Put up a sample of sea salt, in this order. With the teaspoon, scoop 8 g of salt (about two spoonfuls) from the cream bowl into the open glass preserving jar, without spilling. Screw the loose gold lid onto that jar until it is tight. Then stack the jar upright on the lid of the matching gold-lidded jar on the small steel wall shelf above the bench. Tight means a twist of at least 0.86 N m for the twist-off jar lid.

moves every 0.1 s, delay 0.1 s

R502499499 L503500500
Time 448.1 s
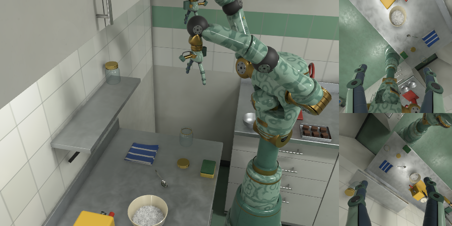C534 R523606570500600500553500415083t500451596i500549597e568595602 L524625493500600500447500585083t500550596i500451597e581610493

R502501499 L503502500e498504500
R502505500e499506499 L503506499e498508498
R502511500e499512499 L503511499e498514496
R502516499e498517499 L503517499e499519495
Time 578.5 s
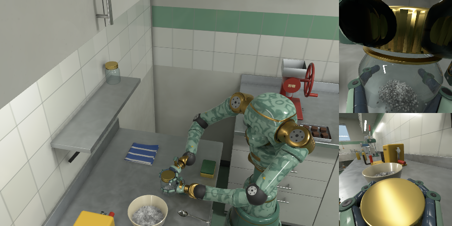C534 R494757505434501425425502566046t500465593i500522595e541743597 L495771509407509535535500594058t500539593i500471596e587741468

Rt500487502i500524500
Rt500489501i500518500
Rt500496500i500505499
Rt500500501i500499500
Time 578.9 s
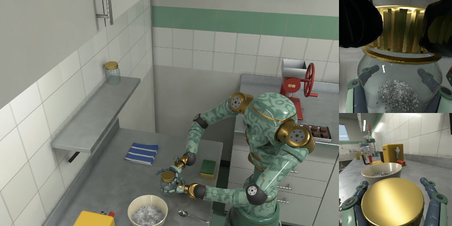C534 R494757505434501425425502566081t500452595i500544596e541743596 L495771509406509534534500594058t500539593i500470596e587741469

Rt500502501
Rt500503501
Rt500503501
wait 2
R502500502t500501501 Lt500467497i500536487
R503501505500500501500e499497503 Lt500490501i500512499
R506501506500501501500e498495505 Lt500502500i500500501
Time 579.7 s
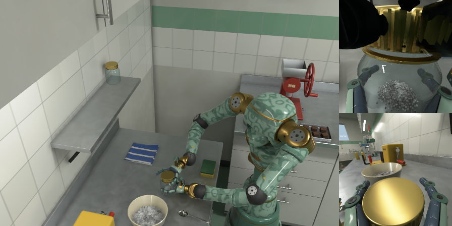C534 R495757505434501425425502566077t500454597i500542596e541743597 L495771509406509534534500594058t500538593i500469596e587741469

R509500506500501501500e499496505 Lt500505499i500500501
R509499505500501501500t500500499 Lt500505500i500497501
R507499504501501501500t500500499 Lt500512501i500483500
R505500502t500503499 Lt500510502i500481499
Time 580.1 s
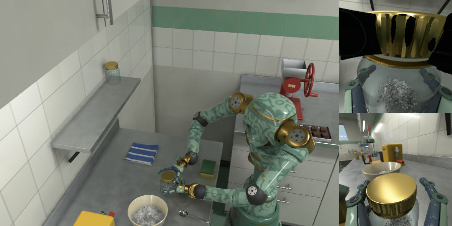C534 R497758508433500426426501567076t500455597i500542596e541742599 L495771509406509534534500594067t500543593i500465597e587741469

Lt500505502i500487499
R501499500 Li500496499
Lt500497502
Li500502501
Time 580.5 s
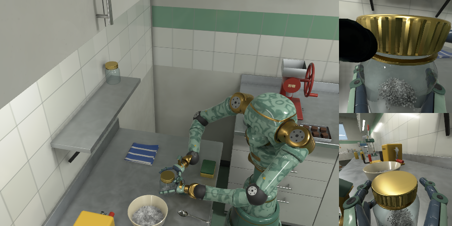C534 R498758509432500426426500568073t500458596i500542596e541742600 L495771509406509534534500594083t500552595i500446595e587741469

Lt500497501i500504501
Lt500496501i500505501
hold
Rt500505500i500494500 L503499500t500499500i500501500
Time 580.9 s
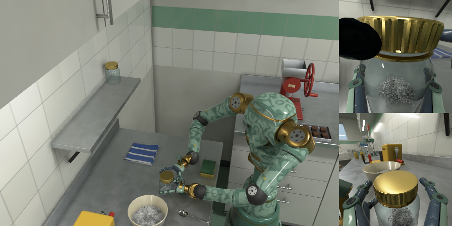C534 R498758509432500426426500568073t500458596i500542596e541742600 L495771509406509534534500594083t500549597i500450596e587741469

L506498500t500501500
R502498499i500494500 L511498498
R502498498t500502500i500494500 L517497496
R501498498i500494500 L523496494
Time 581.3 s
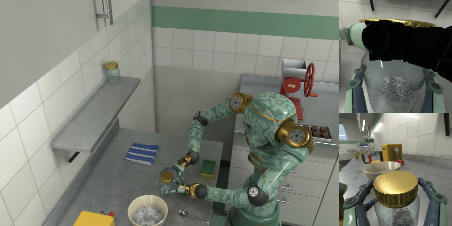C534 R498758509432500427427500568063t500463596i500537596e541742600 L497771509406509534534500594083t500549597i500450596e589742467

R501499498t500498500i500494500 L529495491
Rt500506501i500487500 L533492487500499500500
Rt500525498i500465492 L535488485500497499500
Rt500541489i500452476 L535482483499495497500
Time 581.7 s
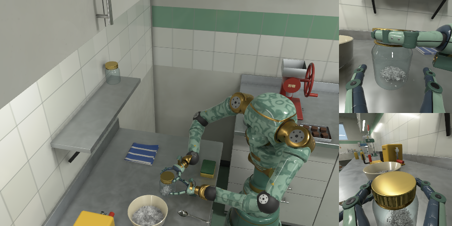C534 R498758508432500426426500568060t500462596i500532596e541742599 L508769505406510533533500594083t500549597i500450596e597742458

Rt500543485i500450470 L536478482498493495500e512468467
Rt500543484i500449467 L537475480498491493500e506457468
Rt500543483i500449466 L536475479498491493500e506454472
L532478482498492494500e506460480
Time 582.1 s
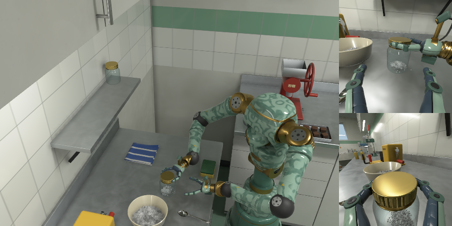C534 R498758508432500426426500568055t500465596i500531596e541742599 L523761498404517523523500597083t500549597i500451596e604729445

L524483487499493495500e507473487
L515489492e506485493
L507494497500499499500e503494497
hold
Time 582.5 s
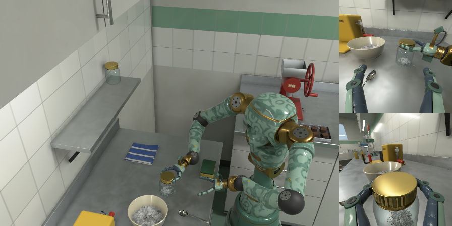C534 R498758508432500426426500568055t500465596i500531597e541742599 L534754491404524514514500599083t500549597i500451596e607717438

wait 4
L501500501
hold
hold
hold
R501497500 L501498501
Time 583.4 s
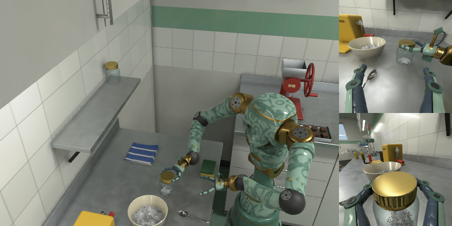C534 R498758508432500426426500568055t500465596i500531596e541742599 L534754491404525513514500599083t500549597i500451596e608717438

R501493500e500495499 L501494501e501497501
R501487501e501489498 L501487500e503492501
R502481501e501483498 L501482500e504486501
R502476500e500480499 L501477500e503482501
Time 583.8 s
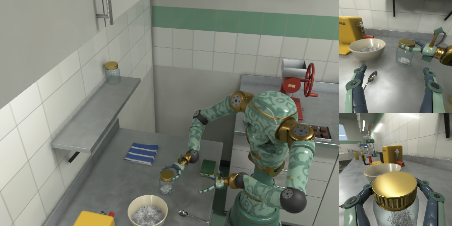C534 R498754508432500426426500568055t500465596i500531596e541739599 L534750492404525514514500599083t500549597i500451596e608715438

R501473500e499478499 L501474500e503480501
R500474500e499478499 L501475500e502480501
R501477500e500480498 L501478500e502481501
R502479500e500481498 L501479500e501481501
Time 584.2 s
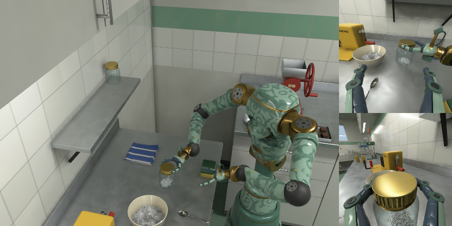C534 R498744508432500426426500568055t500465596i500531596e541730600 L534740492404525514514500599083t500549597i500451596e610707438

R501480500e501481498 L501480500e501482501
R501479500e501480498 L501480500e501481501
R501478501e500479498 L502479500e501480501
R501479501e500480498 L502480501e501481501
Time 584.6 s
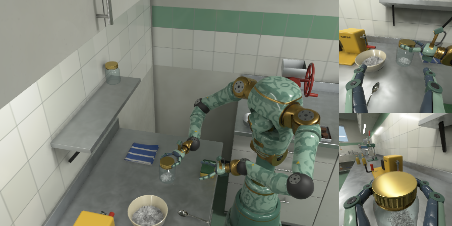C534 R498735508432500426426500568055t500465596i500531596e542721599 L534731491404525513514500599083t500549597i500451596e611698439

R501479500e500481498 L501480501e501482501
R501480500e501482498 L501480500e501482501
R501480500e500481498 L501480500e501482501
R502479500e500480498 L501479500e501481501
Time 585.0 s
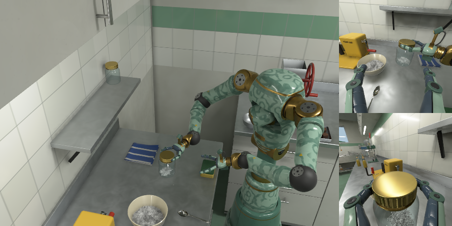C534 R498727508432500427427500568055t500465596i500531596e542713599 L534722492404525513514500599083t500549597i500451596e611690439

R501478500e500480498 L501479500e501481501
R501479501e500480498 L502479500e501481501
R501480501e500480498 L502480500e501481501
R502481500e501481498 L501482500e501483502
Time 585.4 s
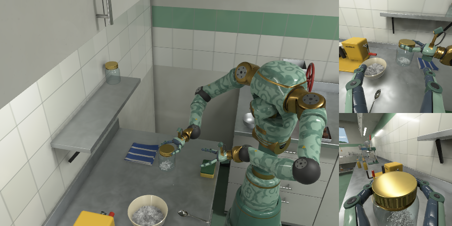C534 R498718508432500427427500568055t500465596i500531596e542704599 L534714492404525514514500599083t500549597i500451596e612682440

R502485500e502483497 L501485500e501485502
R501490500e501489497 L501491501e501491502
Re500496498
hold
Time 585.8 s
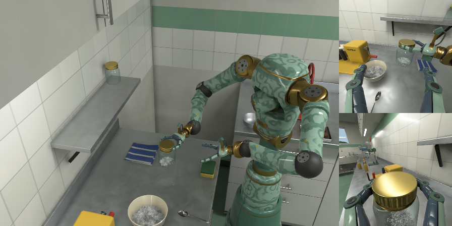C534 R498713508432500426426500568055t500465596i500531596e543697599 L534709492404525513514500599083t500549597i500451596e613676440

hold
L502498500
hold
R501498502500501500500
R500496506500502500500
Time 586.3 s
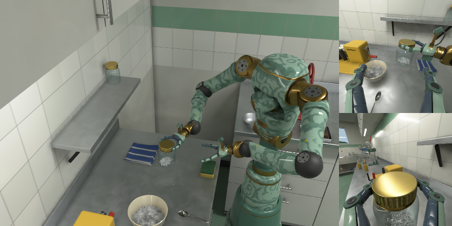C534 R498713508432500426426500568055t500465596i500531596e543697599 L534709492404525514514500599083t500549597i500451596e613676440

R498492514500505500500
R495488524500508501500
R492483533500511501500
R490479541499514500500
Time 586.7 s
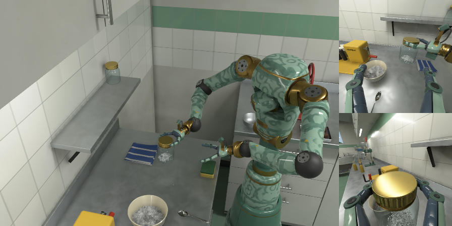C534 R496710514427500432432500573055t500465596i500531596e543695603 L534709491404525514514500599083t500549597i500451596e613676440

R489477545500517500500
R488477546500517500500
R488477546500517500500
R488476547500517500500
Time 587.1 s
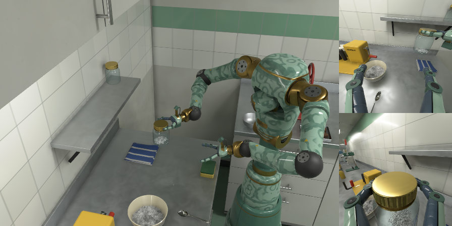C534 R490701533413500450450500587055t500465596i500531596e544685613 L534709492404525514514500599083t500549597i500451596e613676440

R489476546500516500500
R489476545500515501500
R490476544500515500500
R491475543500514500500
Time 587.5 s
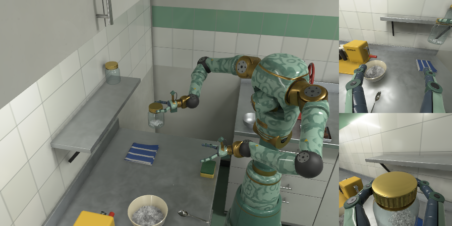C534 R484692553404500472472500596055t500465596i500531596e545672622 L534709492404525514514500599083t500549597i500451596e613676440

R491475542500513500500
R491475542500513500500
R492475542500513500500
R492475542500512501500
